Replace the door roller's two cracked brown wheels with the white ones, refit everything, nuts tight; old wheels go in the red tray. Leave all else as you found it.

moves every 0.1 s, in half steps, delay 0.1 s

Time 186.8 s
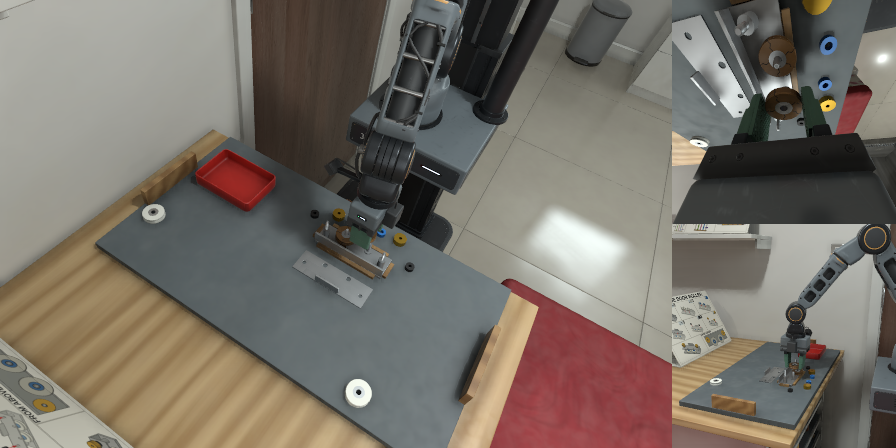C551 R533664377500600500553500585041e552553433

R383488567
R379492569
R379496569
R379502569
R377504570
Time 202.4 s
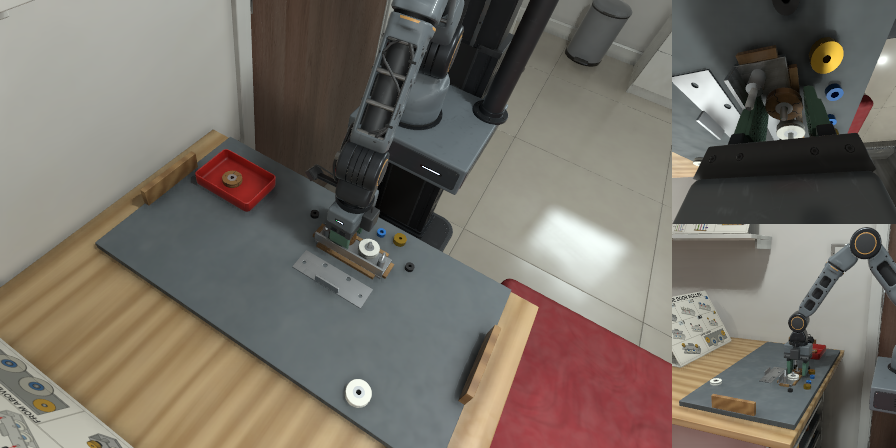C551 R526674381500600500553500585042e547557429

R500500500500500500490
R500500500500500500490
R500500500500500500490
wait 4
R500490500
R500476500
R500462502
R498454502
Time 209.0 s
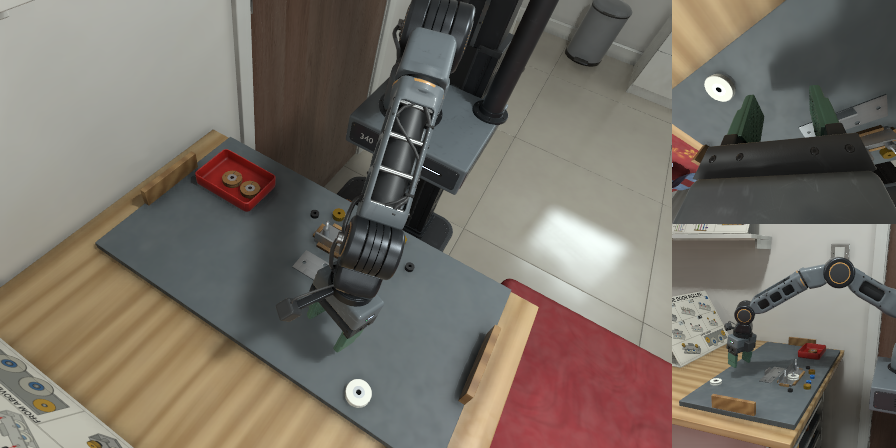C551 R519665325484598487433499574058e547579408

R549520398493452506500
R537522423493460504500
R523522452494470501500
R507514476496484501500
R500506492
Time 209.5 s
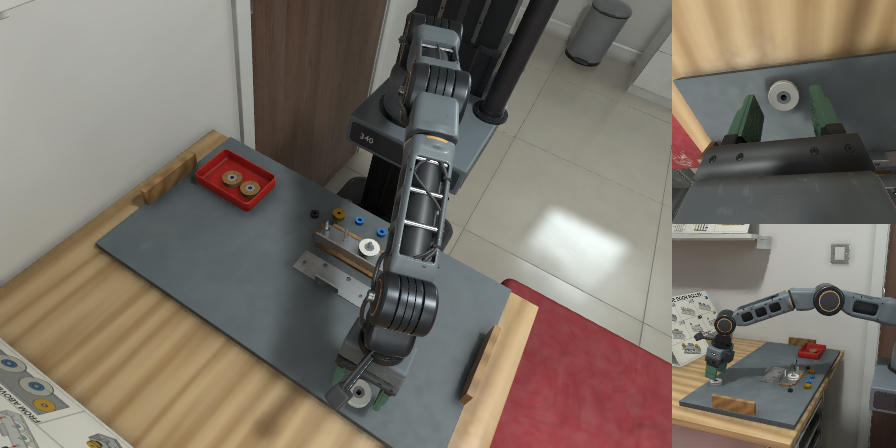C551 R530670305488597478411499547058e552600398

hold
hold
hold
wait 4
R498516498
R498528498
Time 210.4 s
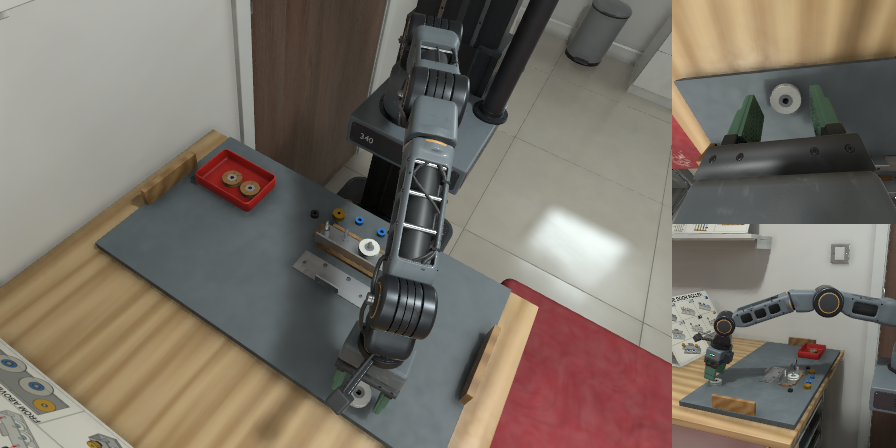C551 R530670305488596477411500546058e552602397

R498532498
R500518498
R500510500
hold
hold
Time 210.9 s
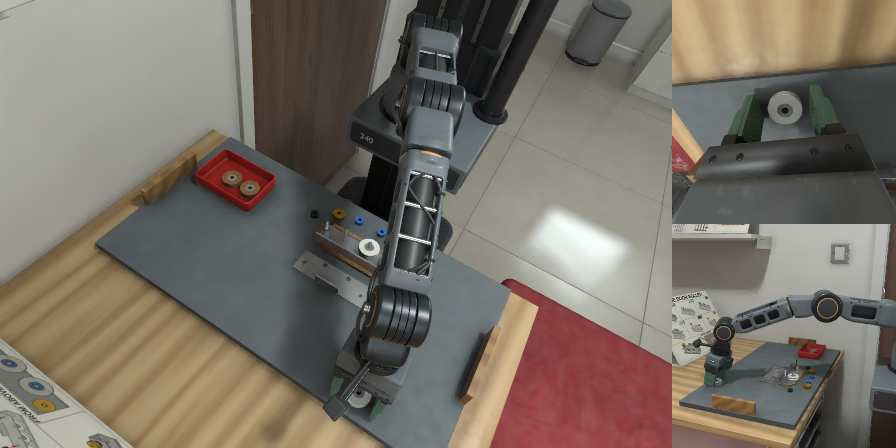C551 R529676304488597477411500546058e551606397

R500498500500498500460
R500500500500498500460
R498500500500500500460
hold
R500500500500500500460
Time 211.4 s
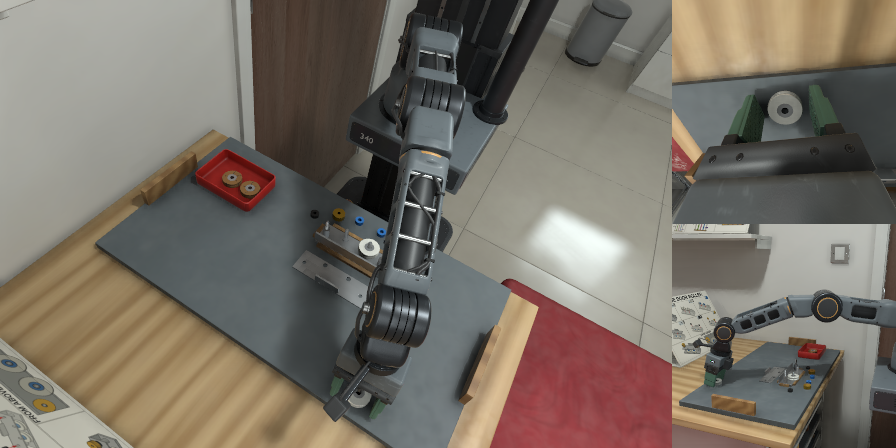C551 R529676305488597477411500546053e551606397

R500500500500500500460
R500500500500500500490
R500500500500500500490
R500500500500500500490
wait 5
R500496500
R500490502500502500500
R500476512498516500500
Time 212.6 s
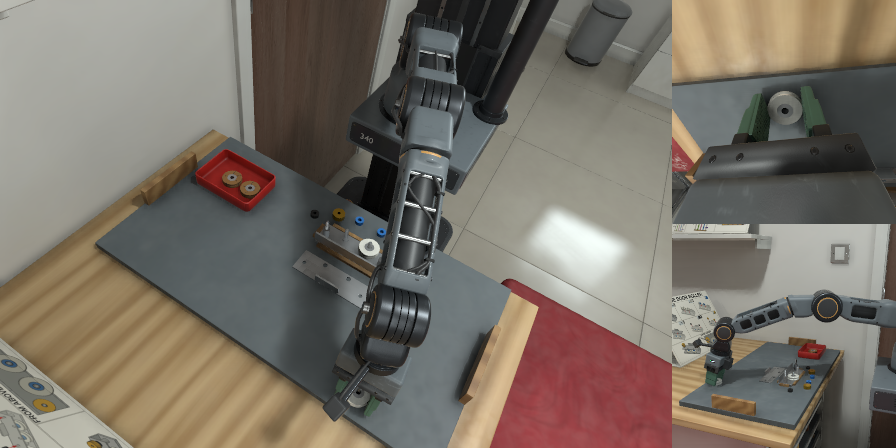C551 R529676305488597477411500546041e551606397

R497464527498532500500
R495458556500548500500
R493458587502558500500
R494462613502568500500
R494470630500572500500
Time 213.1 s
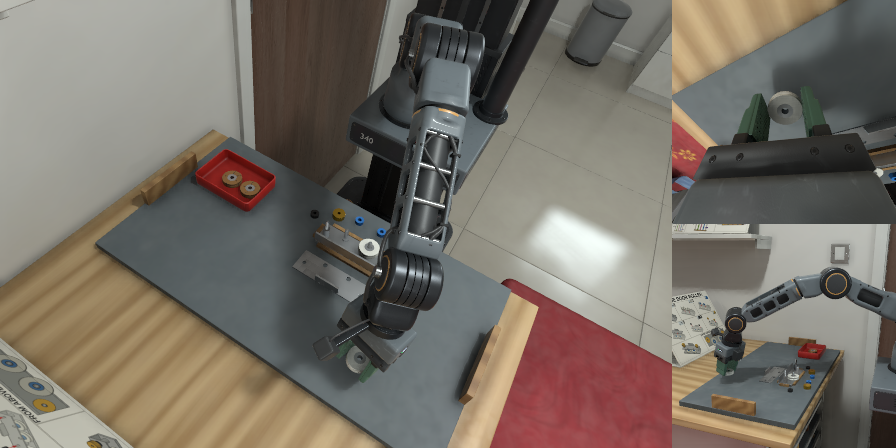C551 R528666318480596482434500575041e553587402

R492478640502576500500
R493484644502576498500
R493490644502578498500
R494496644502578500500
R494504642502578500500
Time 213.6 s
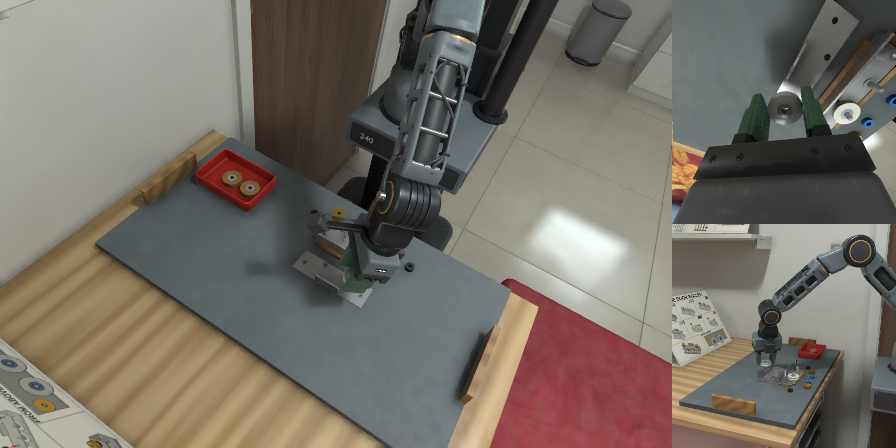C551 R526662354474596498497501600041e554563419

R494510634502576500500
R496516609502566500500
R497522574502550500500
R500518539502530500500
hold
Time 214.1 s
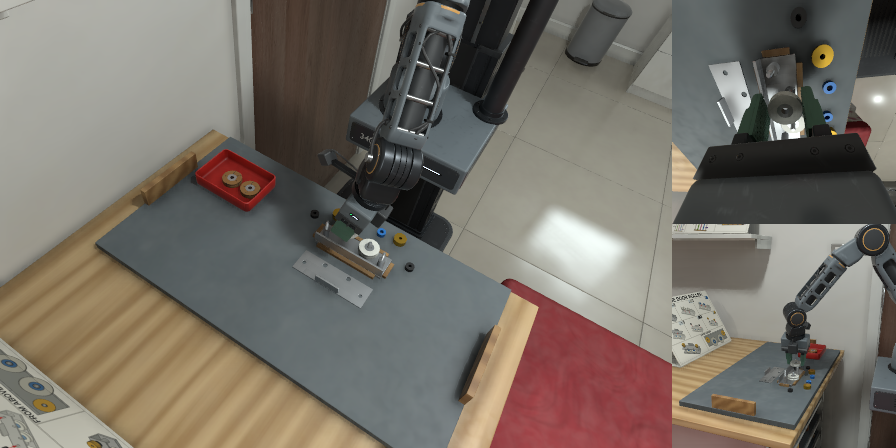C551 R525665382477596513550501586041e553554431

hold
hold
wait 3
R498504502
R496506503
R496508503
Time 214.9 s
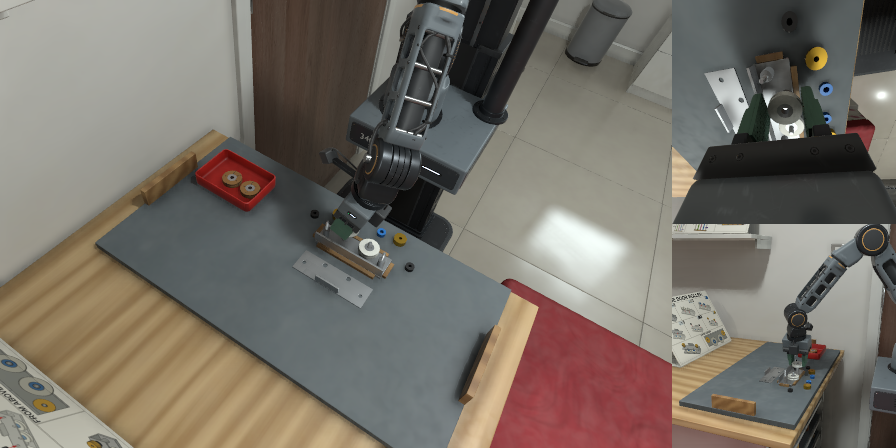C551 R525666382477596514552500585041e553555430

R498508500
R500508500
R500508500
hold
hold
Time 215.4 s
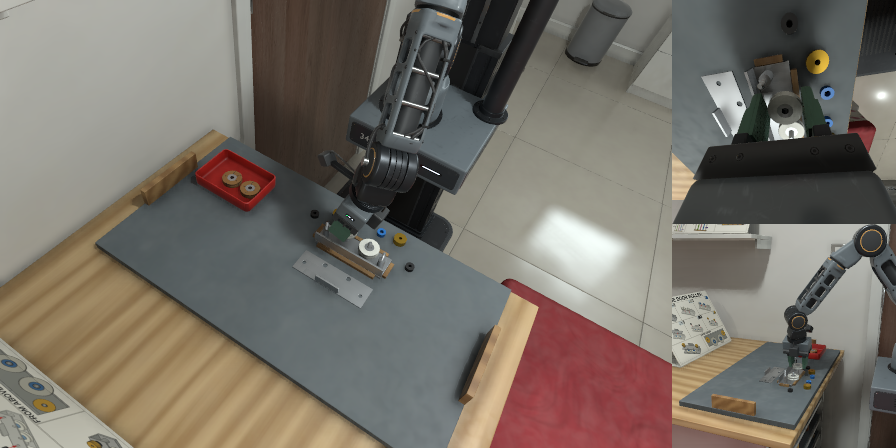C551 R524668383477596514552500585041e552555429

hold
R500508500
R500516500
R500520500
R500520500
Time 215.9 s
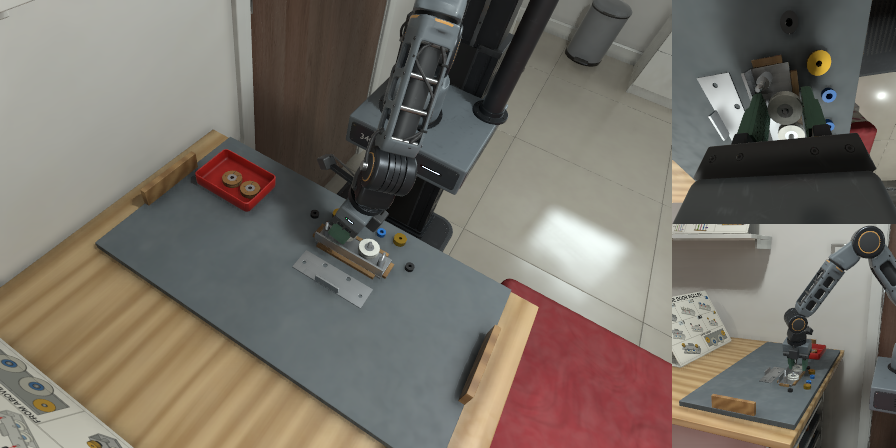C551 R524670383477596514552500585041e552556428

R500516500
R500510500500500500510
R500506500500500500505
hold
hold
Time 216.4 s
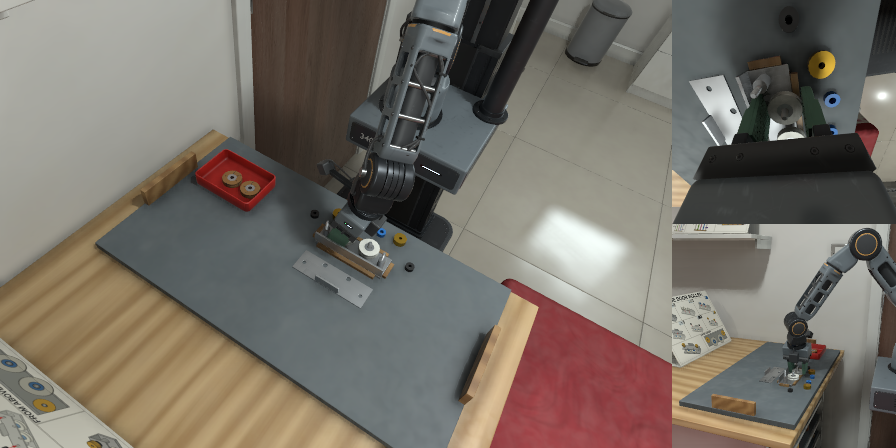C551 R524673383477596514552500585044e551558426

hold
hold
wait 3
R500490500
R500478500
R500464500
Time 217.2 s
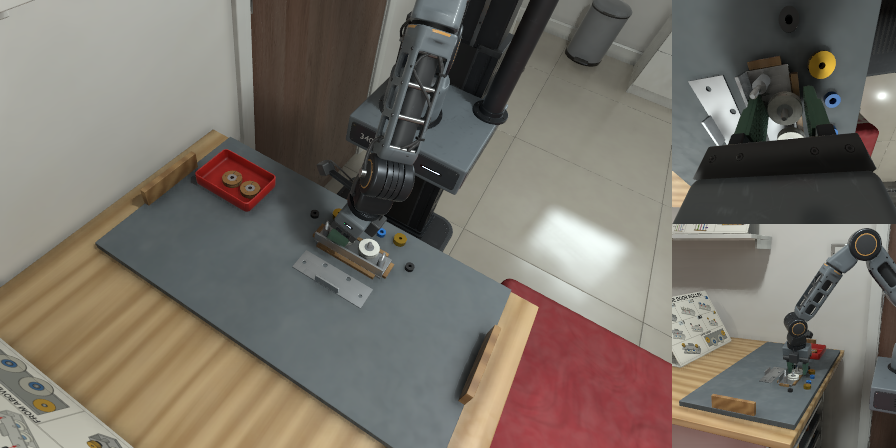C551 R524673383477596514552500585046e552558426

R501460504500500498485
R511468512496502493500
R521484524491502487500
R535502540485500478500
R542518549482500473500
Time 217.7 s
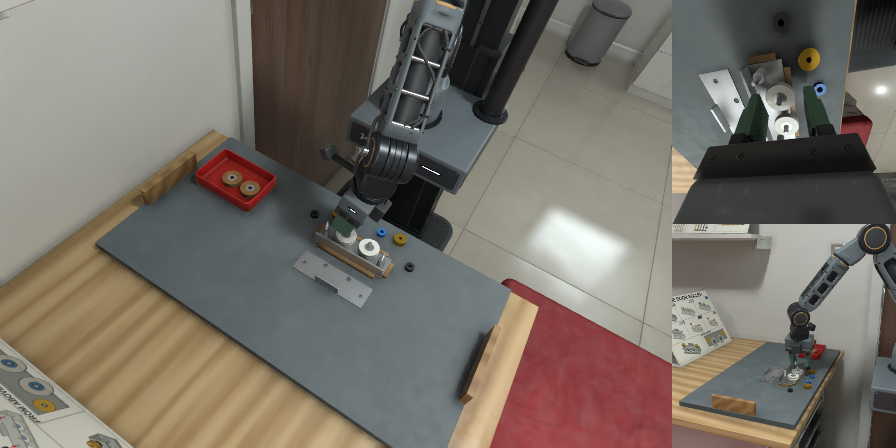C551 R526665385482598511553500585046e553553433

R535530540485500475500
R521534524490500482500
R510526510494500489500
R505512503
R500504500
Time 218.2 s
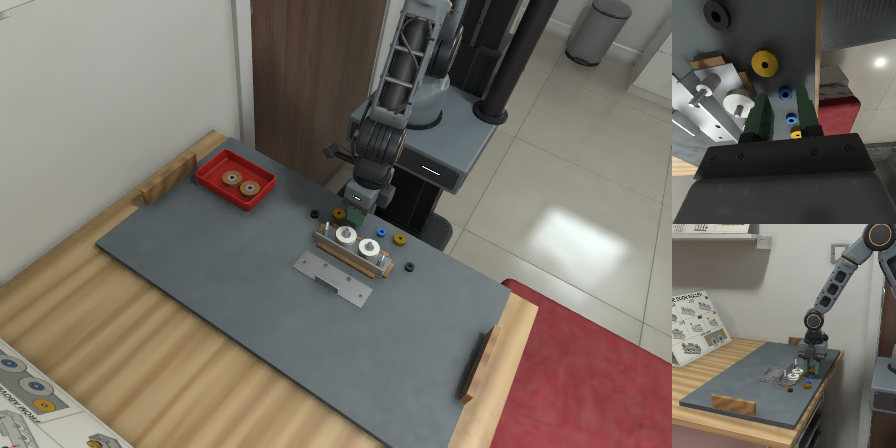C551 R534671394500600500553500585031e552551438

hold
hold
hold
hold
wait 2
R502514502
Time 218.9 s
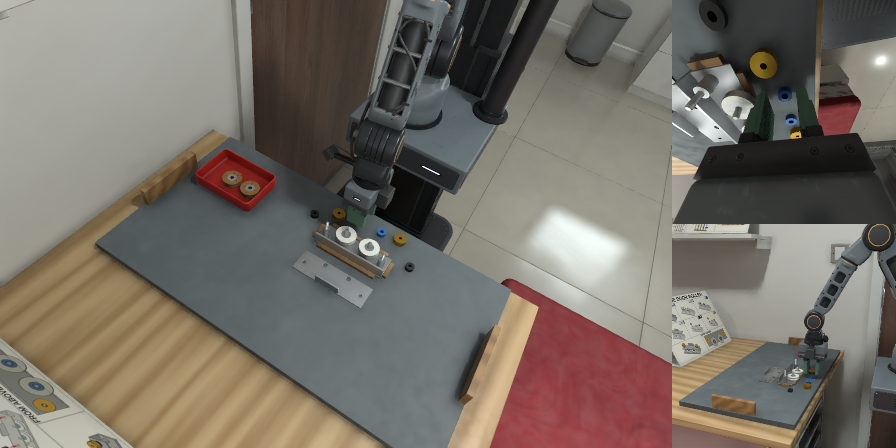C551 R534672394500600500553500585031e551551437

R502526502
R500526502
R500516500
R500508500
hold
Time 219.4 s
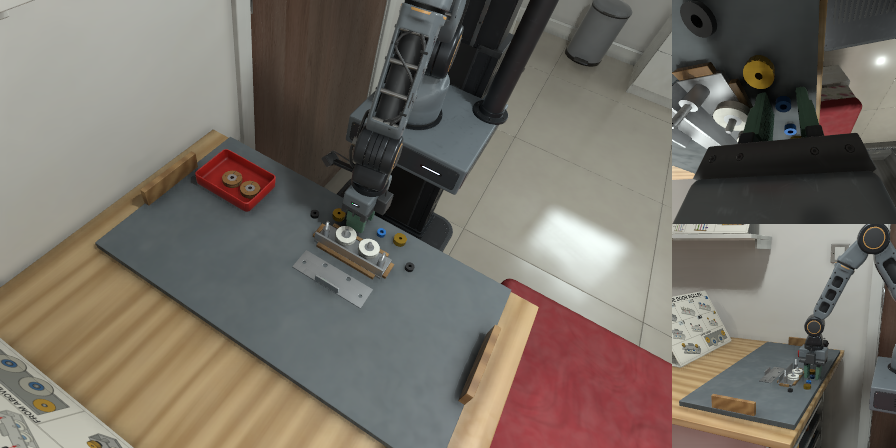C551 R534677394500600500553500585031e550553434

hold
R500500500500500500470
hold
hold
hold
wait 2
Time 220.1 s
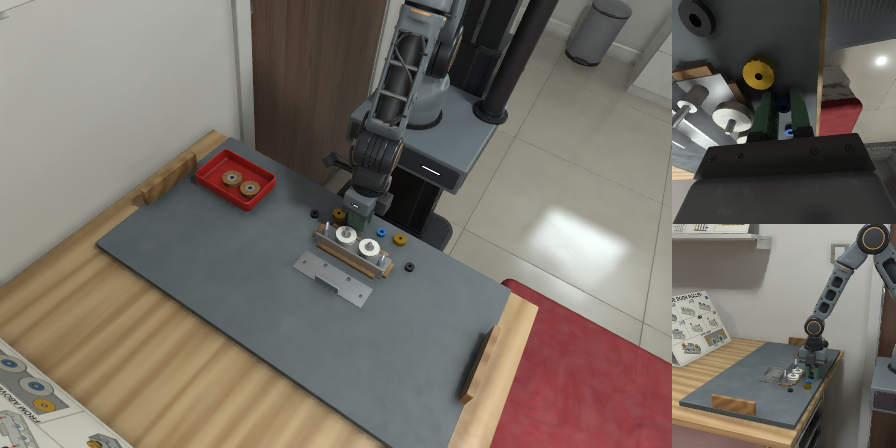C551 R534677394500600500553500585017e550553433

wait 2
R500496500
R500490500
R497478496
R492464489
R477452466
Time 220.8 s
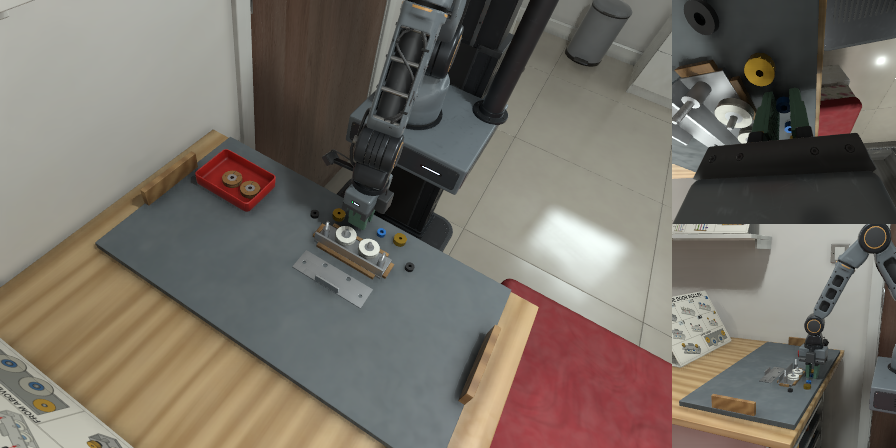C551 R534675393500600499553500585017e551552435

R465450446
R467470446
R476494460
R485504477
hold
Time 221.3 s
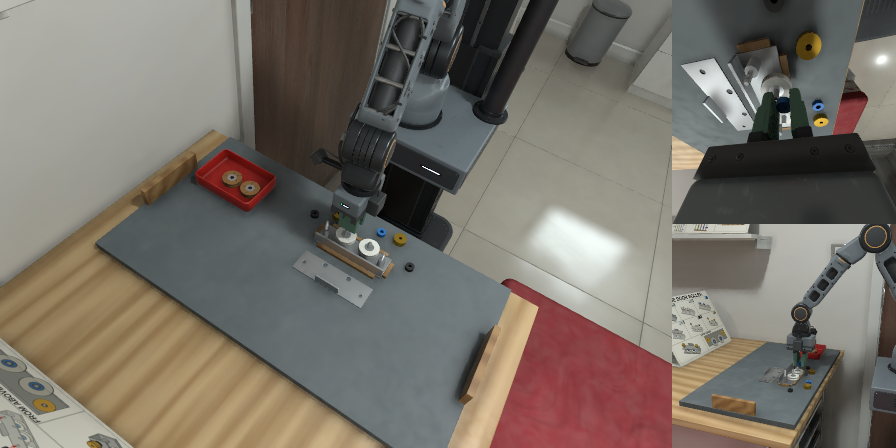C551 R527666383500600500553500585017e550553435

hold
hold
hold
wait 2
R500502500
R500506498
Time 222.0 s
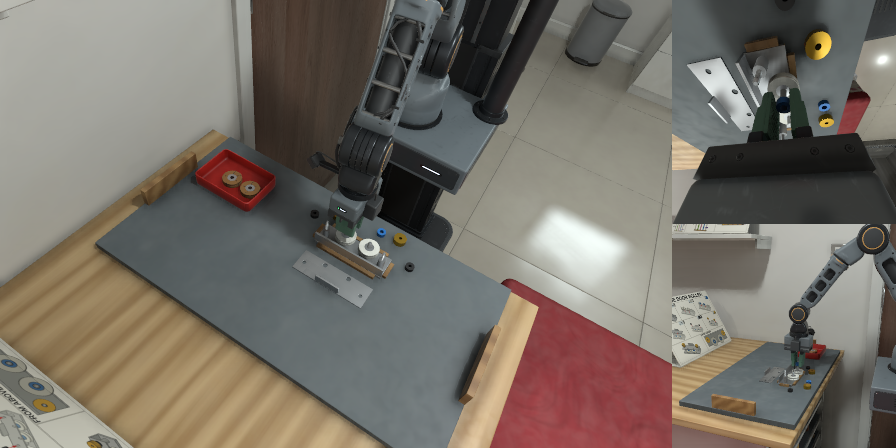C551 R526667382500600500553500585017e549553434

R500508498
R500510500
R500510500
R500510500
hold
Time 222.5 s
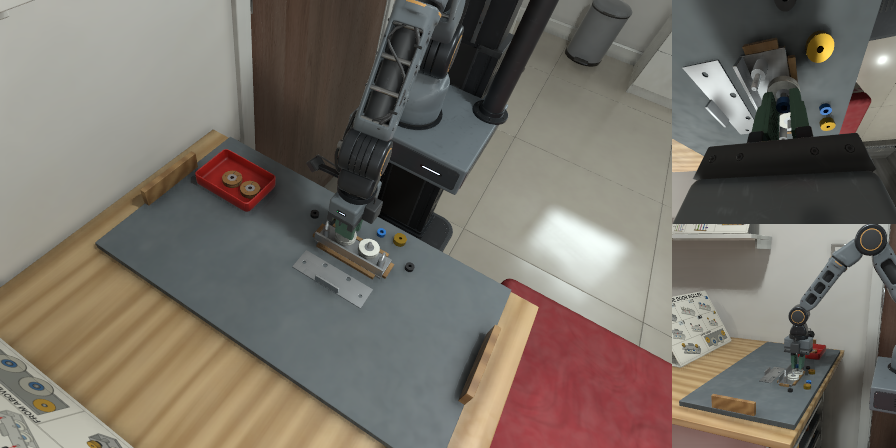C551 R526669381500600500553500585017e548554433

hold
hold
R500508500
R500514500
R500514500
R500508500500500500510
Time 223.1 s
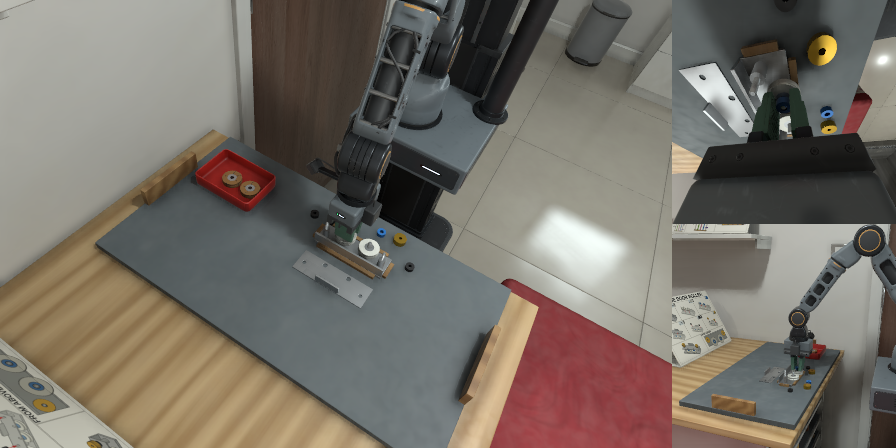C551 R526671381500600500553500585017e548555431

R500504500500500500509
hold
hold
hold
hold
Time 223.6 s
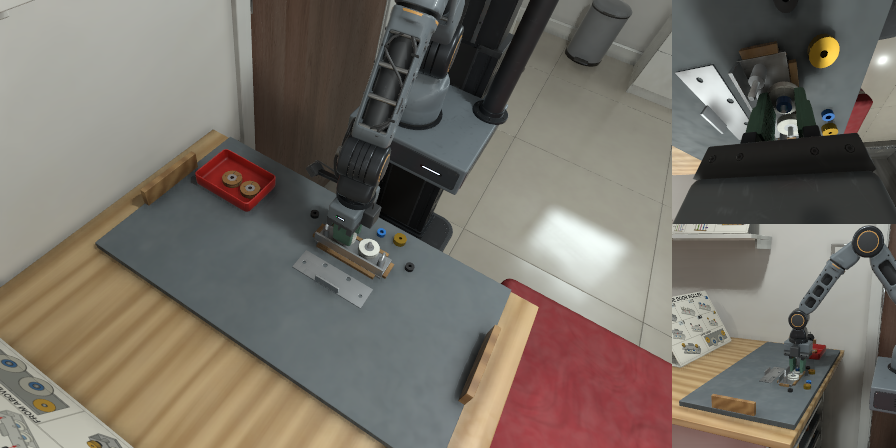C551 R526672381500600500553500585026e548556431

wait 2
R500494500
R500486500
R500476500
R504472501500500500505
R522474506
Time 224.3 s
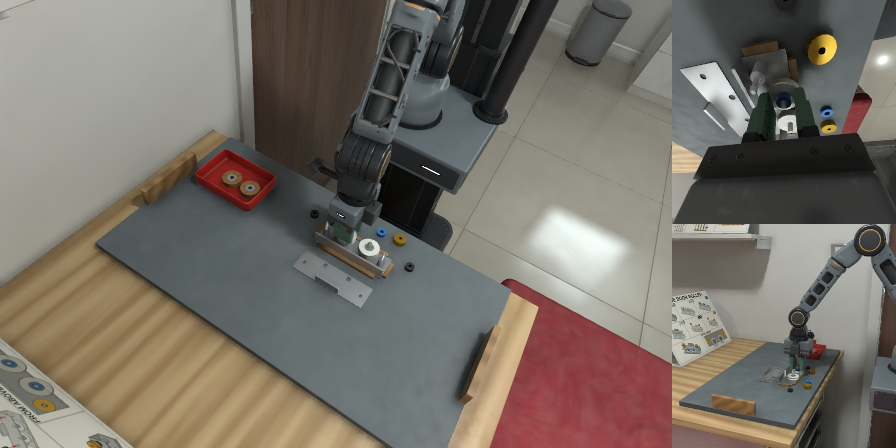C551 R526669381500600500553500585026e548555432

R546480513
R571498520
R587518525
R569532519
R539534510
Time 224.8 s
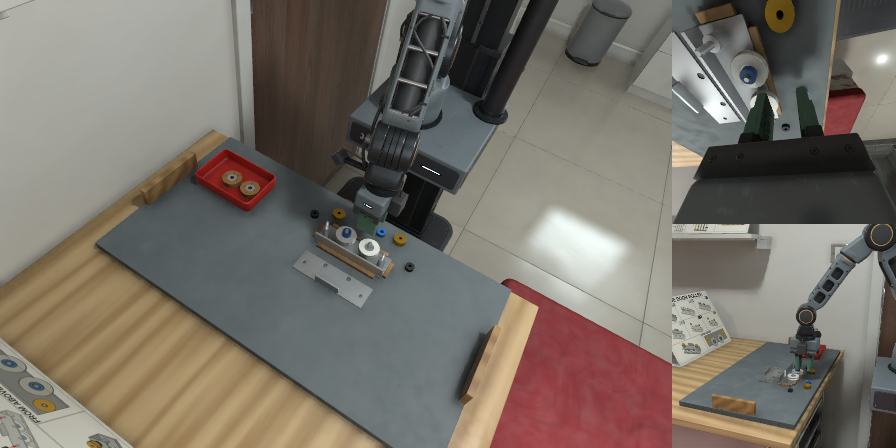C551 R540667385500600500553500585031e555551437

R515524505
hold
hold
hold
hold
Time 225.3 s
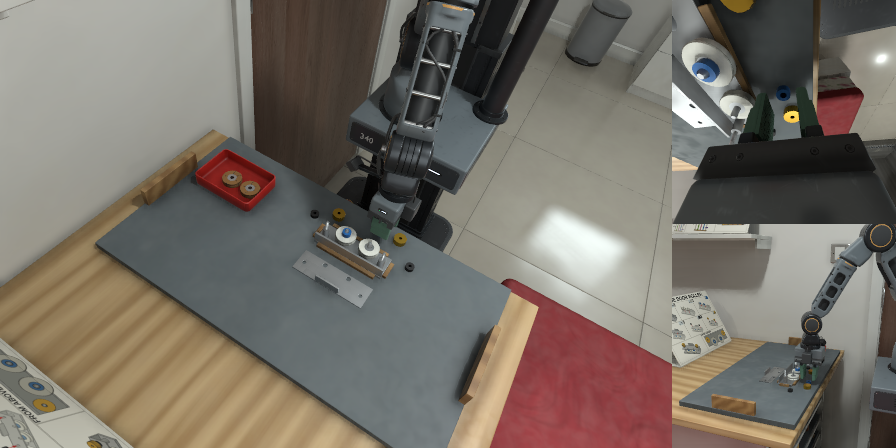C551 R545672387500600500553500585031e557552434

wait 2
R498514498
R498528498
R500528500
R500518500
hold
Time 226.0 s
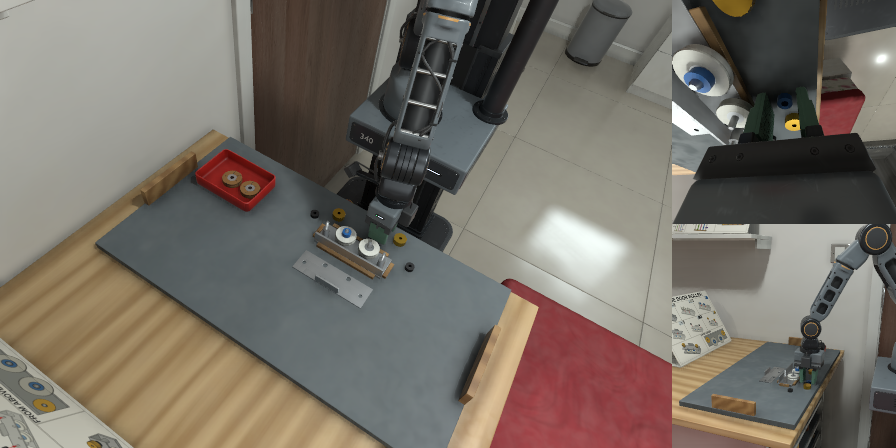C551 R545676387500600500553500585031e556554431

hold
hold
R500500500500498500470
hold
R500500500500500500500
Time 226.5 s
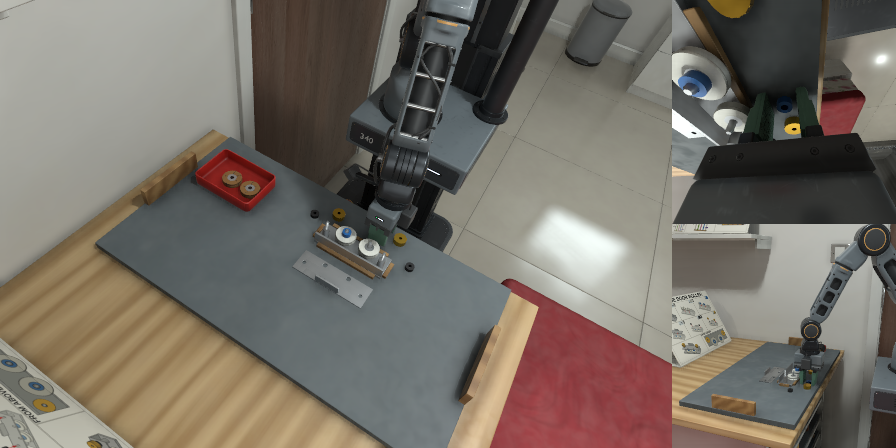C551 R545677387500600500552500585031e555554430

hold
hold
hold
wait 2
R500496500
R500492500
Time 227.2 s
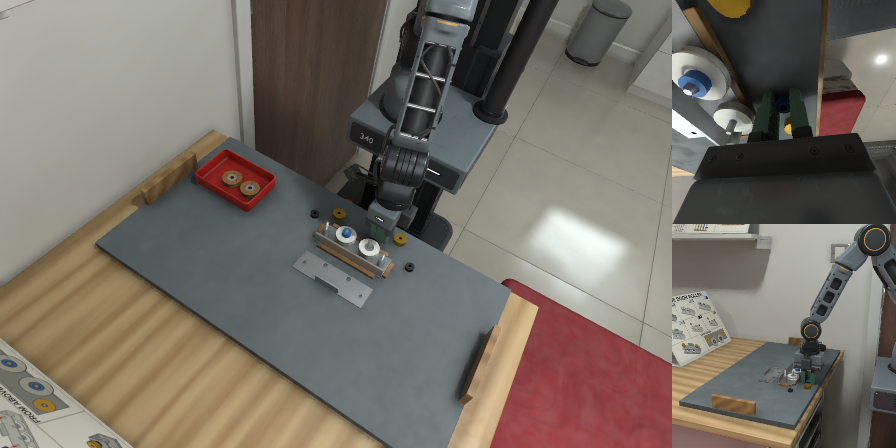C551 R545677387500600500553500585017e555554430

R497478496
R492464489
R479452466
R467450446
R464470444
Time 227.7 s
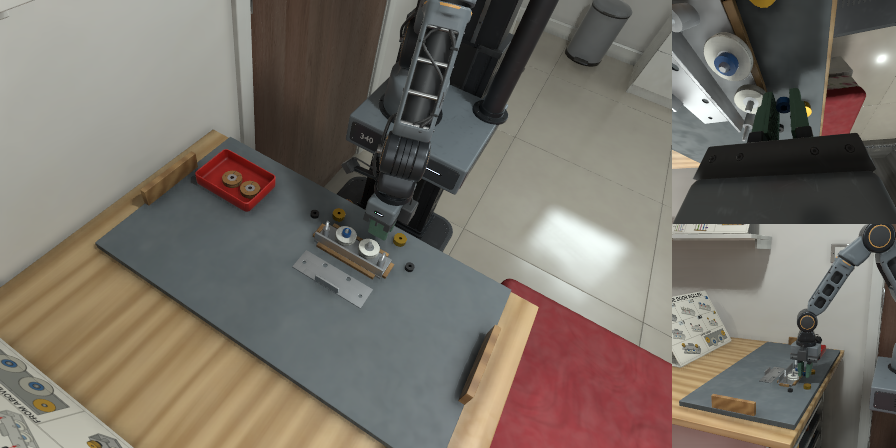C551 R542668382500600499553500585017e556552434

R473494458
R485504478
R494502493
hold
R500500500
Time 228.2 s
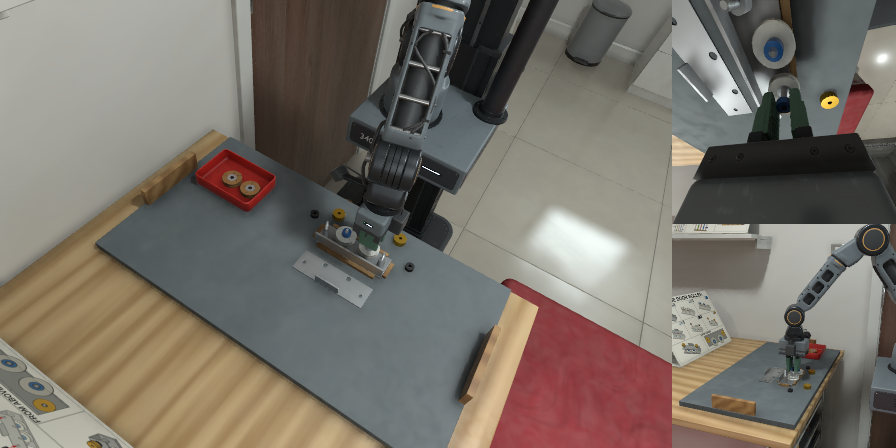C551 R537667375500600500553500585017e554554431

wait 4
R500502500
R502506500
R502510500
R500510500
R500510500
